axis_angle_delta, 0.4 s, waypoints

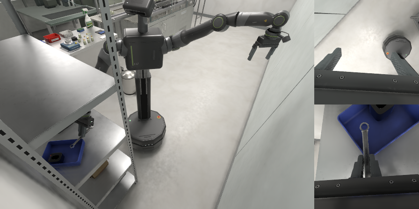R 614 -433 1032, 41 -29 -87, -58 -82 0, 13. L 471 642 1378, 0 0 -100, 0 -100 0, 110. Camera 1185 -112 1810, -69 15 -71, 18 98 3

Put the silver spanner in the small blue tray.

right position: 1.9 -4.9 0.0; rotation: 0.00 0.01 -1.00 27.7; gripper: 0.0
left position: 0.0 0.0 0.0; rotation: 0.52 -0.84 0.15 0.1
